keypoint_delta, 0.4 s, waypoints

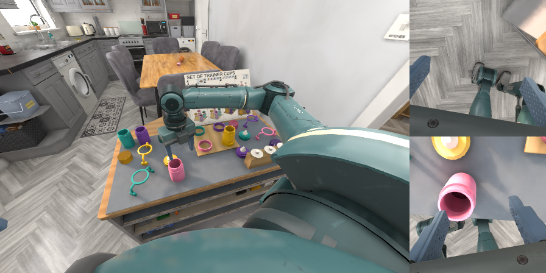R -87 373 343, 1 100 0, 82 -1 57, 73. L -460 315 49, 0 100 -1, 71 1 70, 110. Base. Head -38 41. Camera 513, 0 66 75, 100 0 0

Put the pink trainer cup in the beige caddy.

R474517479500501499500501499 L500499500500500501500501501 B500500500 E501500
